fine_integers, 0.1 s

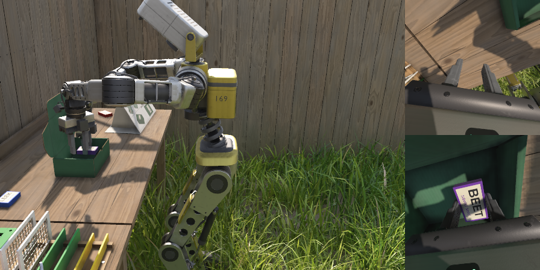R 505 -47 834, 0 0 -100, 1 -100 0, 48. L 428 251 962, 0 0 -100, -64 -77 0, 40. Base. Camera -32 1484 1483, 2 -94 -35, -100 -3 2
50534,-4707,83403,31410,101,5,4843,42818,25096,96225,-29562,10602,-63,3984,0,0,0

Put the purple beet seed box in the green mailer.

50549,-4785,80529,31406,136,58,4502,42798,25128,96166,-29569,10599,-54,3984,1,4,2
